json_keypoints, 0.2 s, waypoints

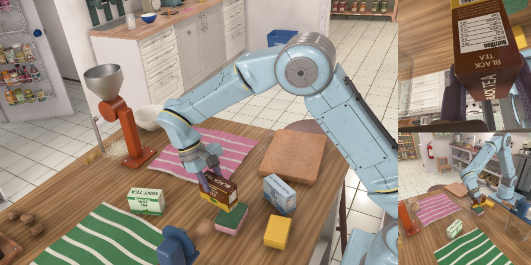R 508 89 1056, -39 7 -92, -17 -99 0, 39. Camera 122 600 1624, 51 -67 -53, -83 -54 -11
{"arm": {"points": [555.6, 80.5, 1166.0, 513.3, 118.0, 1056.0, 503.2, 59.5, 1056.0]}}

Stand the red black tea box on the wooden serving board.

{"arm": {"points": [545.3, 28.0, 1167.8, 502.5, 64.3, 1058.0, 492.7, 8.0, 1058.0]}}
